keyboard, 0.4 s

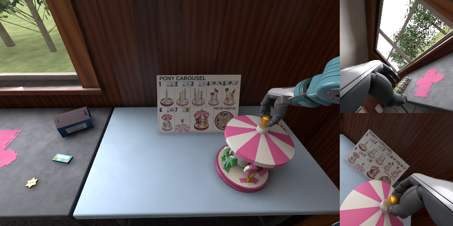R 306 338 358, -1 100 0, 6 0 100, 24, tips 15 27 124, 21 66 126, 4 67 125. L -572 382 41, -50 76 41, 59 65 -49, 38, tips 15 -20 125, 21 -74 126, 4 -74 126. Base. Head -22 41. Camera 639, 0 66 75, 100 0 0

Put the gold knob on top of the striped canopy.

R> w2 i1 e37 x15
